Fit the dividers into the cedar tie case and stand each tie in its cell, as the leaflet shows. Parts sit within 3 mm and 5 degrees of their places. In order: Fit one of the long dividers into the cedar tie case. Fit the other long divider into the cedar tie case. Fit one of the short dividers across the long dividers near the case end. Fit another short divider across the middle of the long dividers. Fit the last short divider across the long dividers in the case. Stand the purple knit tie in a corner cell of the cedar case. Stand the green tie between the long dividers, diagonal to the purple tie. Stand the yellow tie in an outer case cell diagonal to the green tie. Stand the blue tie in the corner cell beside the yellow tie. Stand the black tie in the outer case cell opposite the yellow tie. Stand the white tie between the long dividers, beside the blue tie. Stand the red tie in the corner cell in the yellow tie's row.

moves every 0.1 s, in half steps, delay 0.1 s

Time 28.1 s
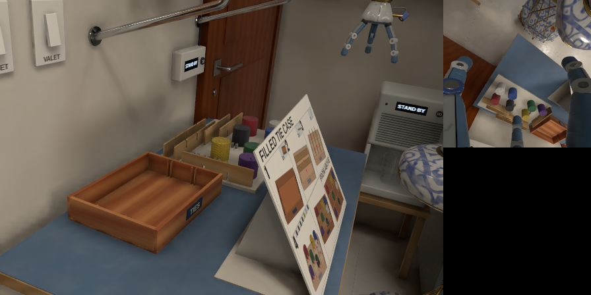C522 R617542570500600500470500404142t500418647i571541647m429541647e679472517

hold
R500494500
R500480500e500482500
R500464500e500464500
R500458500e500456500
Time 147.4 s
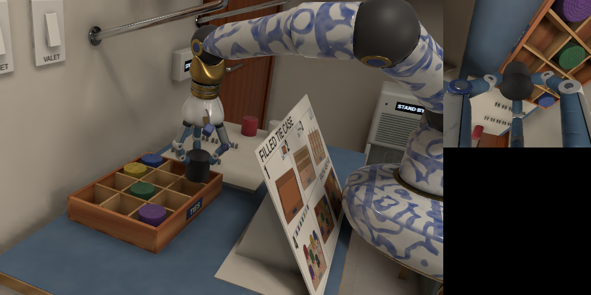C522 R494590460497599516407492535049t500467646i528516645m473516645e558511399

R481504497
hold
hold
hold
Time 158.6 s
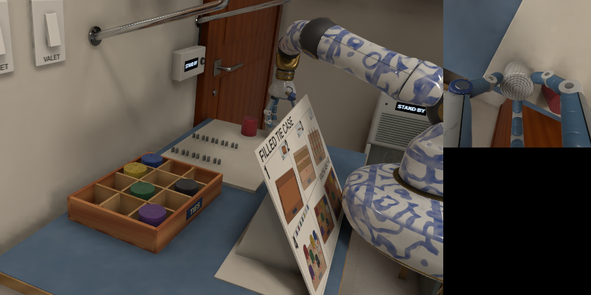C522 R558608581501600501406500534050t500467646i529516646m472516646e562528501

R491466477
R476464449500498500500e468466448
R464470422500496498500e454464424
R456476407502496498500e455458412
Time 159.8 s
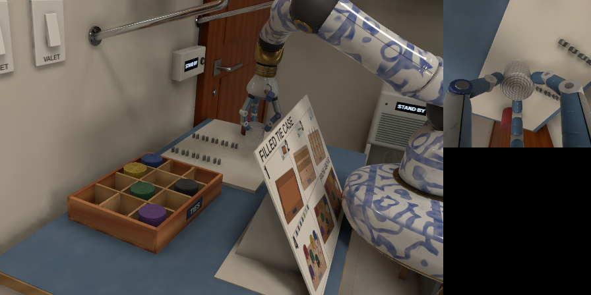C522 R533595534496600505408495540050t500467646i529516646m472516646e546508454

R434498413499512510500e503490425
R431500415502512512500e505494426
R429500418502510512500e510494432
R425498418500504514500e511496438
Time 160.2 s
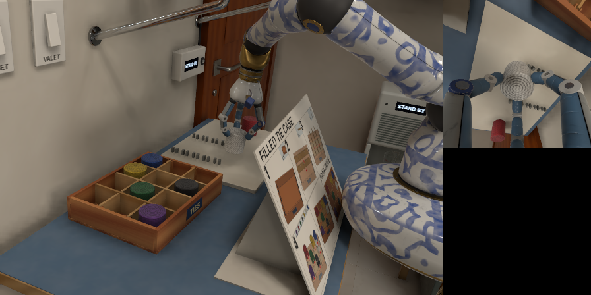C522 R518595515490599506413488548050t500467646i529516646m472516646e546506437

R423494420500498514500e512496446
R424488426500488512500e512494460
R423482433498482512500e510494472
R431482442498480510500e508496485
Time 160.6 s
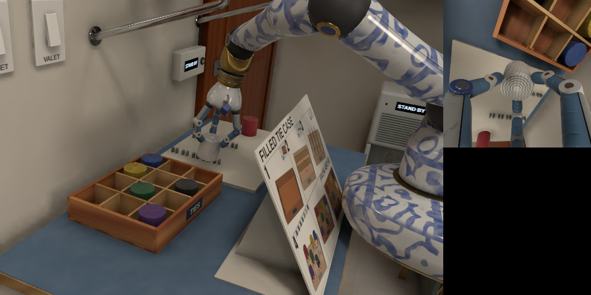C522 R501594498480598507414479547050t500467646i529516646m472516646e549505425

R445486454497480507500e503498493
R459492466497482505500
R470498476497486505500
R484500488
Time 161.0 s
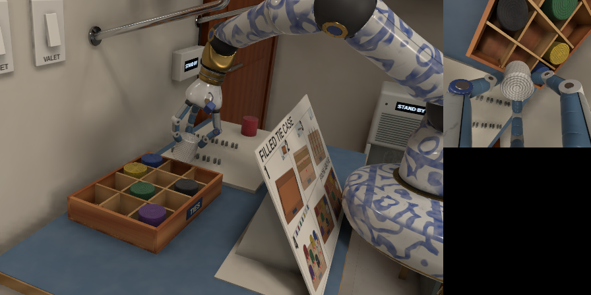C522 R488591487475597502409476534050t500467646i529516646m472516646e549505423

R495500497
hold
R500500500
R500502500
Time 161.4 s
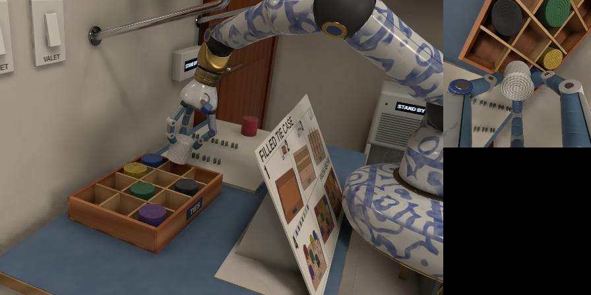C522 R486591485474596500409475532050t500467646i529516646m472516646e549505423

R500518500
R498534500499500496500
R494542501501500490500
R490540501500500488500e479542505
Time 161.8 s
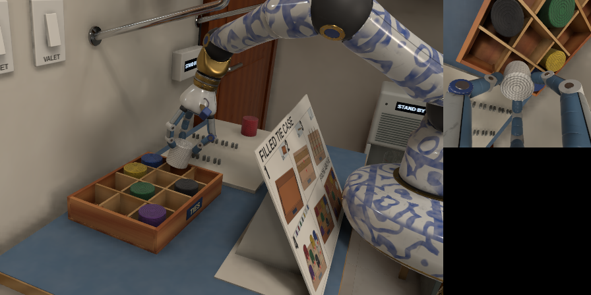C522 R486595485475597500408476532050t500467646i529516646m472516646e548507424

R490530499500500488500
R492520499500500486500i482489492m519487491
R492516499500500484500
R492514501500500484500
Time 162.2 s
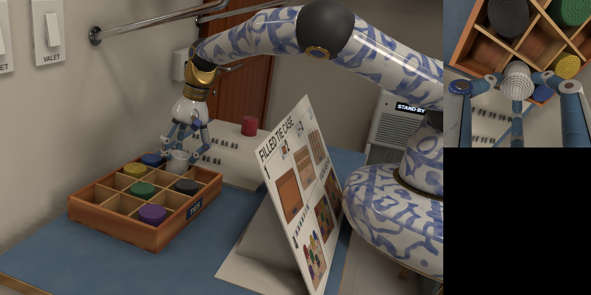C522 R484602485485599500406486532050t500467646i529516646m472516646e544515426

R492514501500500488500
R494514501501500490500t500517494i480488492m520487490
R496514501501500492500
R498514500501500492500t500513496i485491494m516490493
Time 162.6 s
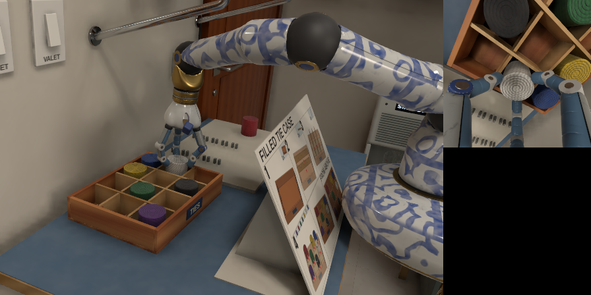C522 R483605485495600500405495532050t500467646i529516646m472516646e541521429

R498508500t500504499i495497499m506496499
R500502500t500499500i501500500m500500501
Rt500499500i501501500m499501500
Rt500498500i501501500m499501500
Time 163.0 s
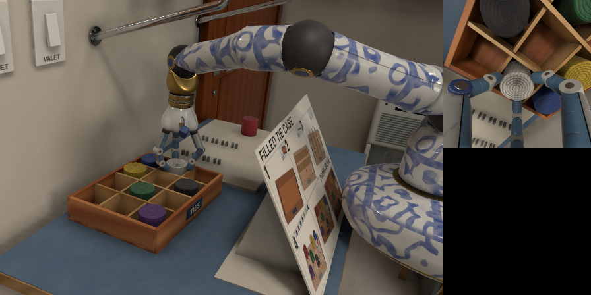C522 R482608485499600501405499532052t500465646i530516646m471516647e540524430

Rt500498500i501501500m498501500
Rt500496500i503502500m497501500
Rt500497500m496502500
R500500500
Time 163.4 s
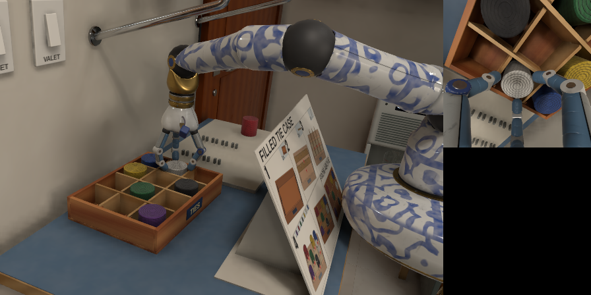C522 R482607485499600501405499532057t500463646i532518646m469518647e540524430

hold
hold
hold
R503474506t500497500i503502500m497502500
R506452515
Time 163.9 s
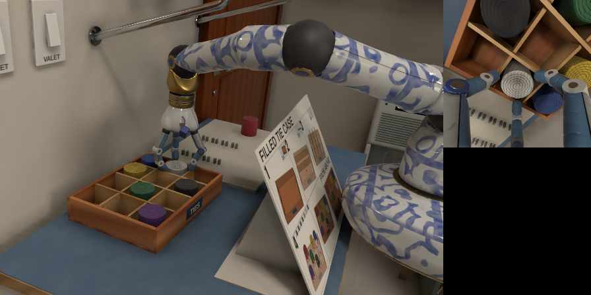C522 R482608485499600501405499532062t500461646i534519646m466519647e540524430

R523460545e503480520
R539480575e499490535
R548492592e499494545
R551496598502498500500
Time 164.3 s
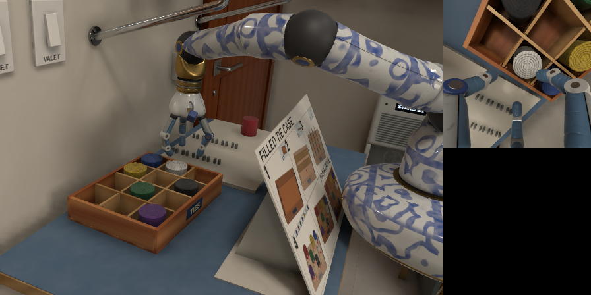C522 R487600494499600501405499532068t500458646i536521646m464521647e541519434

R551500596
R551500598
R551500600502500500500e503504560
R551500598e503510560
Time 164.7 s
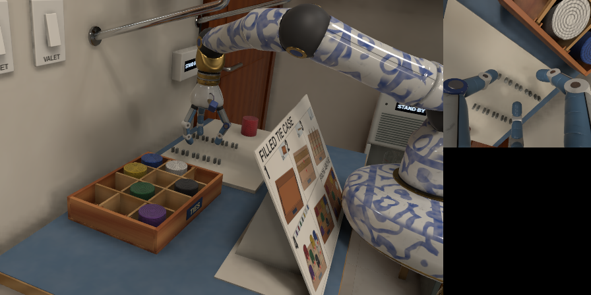C522 R498600515499600501405499531068t500458646i537521646m463521647e541518447

R551500596504498499500e505508564
R551500600e512508567
R551500598502500502500e515510573
R551500598502500502500e519512576
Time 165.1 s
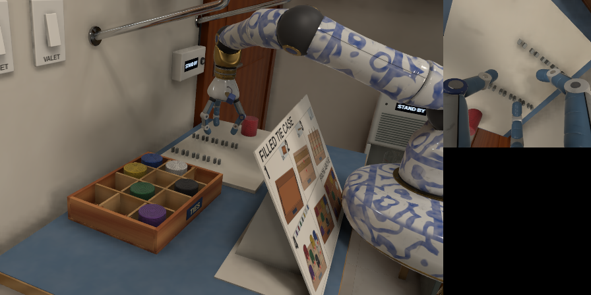C522 R510600537499600503405498530068t500458646i537521646m463521647e542520462

R551498600e524518577
R551498598
R551500598504500501500
R551500600
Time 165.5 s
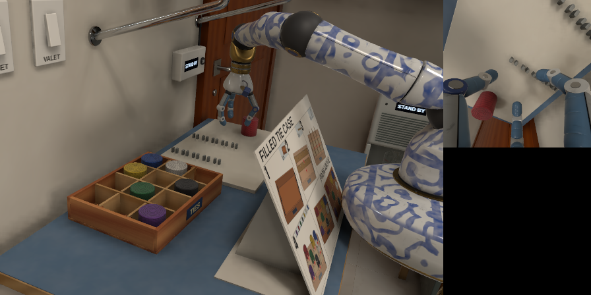C522 R521600558499600503405498530068t500458646i537521646m463521647e547524480

R551498600
R548500594502498502500
R539504573
R525508549502500502500
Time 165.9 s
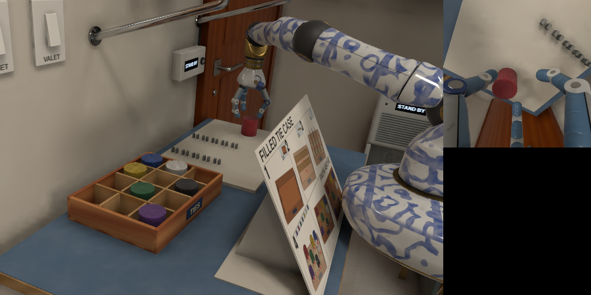C522 R533600581499600505404498529068t500458646i537521646m463521647e562532503

R510508527
hold
R500500500
hold
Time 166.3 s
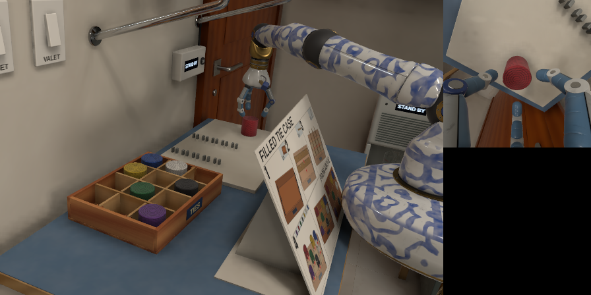C522 R536601586499600505404498529068t500458646i537521646m463521647e566534507

hold
R500514500502500500500
R500530500
R500534500e493520495
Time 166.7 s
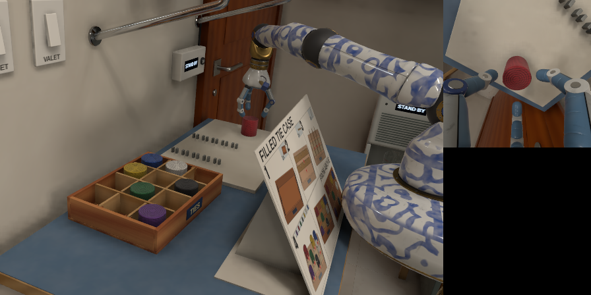C522 R536602586499600506404497529068t500458646i537521646m463521647e565534506

R500528500
R500516500
hold
hold
